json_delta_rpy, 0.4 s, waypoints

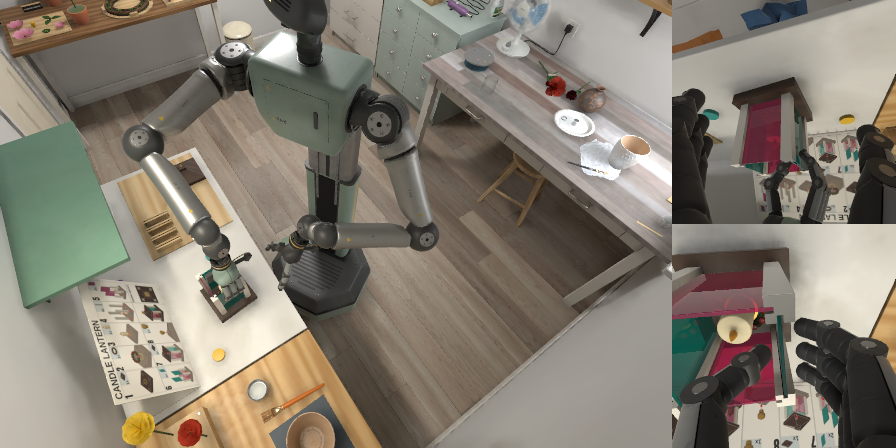R 542 -59 953, 16 4 -99, 36 93 10, 21, tips 0 -20 145, 23 18 147, 0 18 147, -23 18 147. L 403 47 969, 35 -37 -86, 76 65 4, 126, tips 0 76 145, 23 -74 147, 0 -74 147, -23 -74 147. Base. Camera 819 434 2105, -49 -21 -84, -44 90 3

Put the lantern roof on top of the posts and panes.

{"right": {"position": {"x": -6.5, "y": -2.4, "z": 38.6}, "rotation": {"roll": -0.1, "pitch": 0.1, "yaw": -0.1}, "thumb": {"thumb_x": 0.0, "thumb_y": 0.4, "thumb_z": -0.1}, "index": {"index_x": 0.0, "index_y": 0.1, "index_z": 0.0}, "middle": {"middle_x": 0.0, "middle_y": 0.3, "middle_z": 0.1}, "ring": {"ring_x": 0.0, "ring_y": 0.1, "ring_z": 0.0}}, "left": {"position": {"x": -0.2, "y": -0.1, "z": 0.0}, "rotation": {"roll": 0.1, "pitch": 0.0, "yaw": 0.0}, "index": {"index_x": 0.0, "index_y": -0.1, "index_z": 0.0}, "middle": {"middle_x": 0.0, "middle_y": -0.1, "middle_z": 0.0}, "ring": {"ring_x": 0.0, "ring_y": -0.1, "ring_z": 0.0}}, "base": {"forward": -0.1, "left": 0.2, "turn_left": 0.0}}
